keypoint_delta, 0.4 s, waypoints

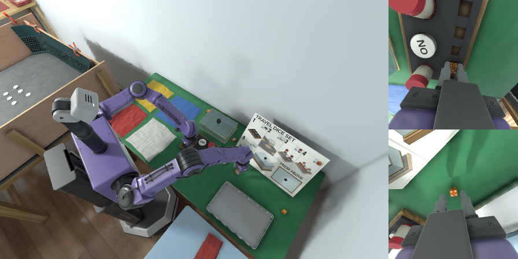R 210 1100 415, 0 100 0, 31 0 -95, 36. L -68 1094 573, -1 100 0, -64 -1 -77, 18. Base. Camera 1146, -4 84 54, 100 4 0

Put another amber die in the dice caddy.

R501515500501500496499500505 L501504500505501504497501495
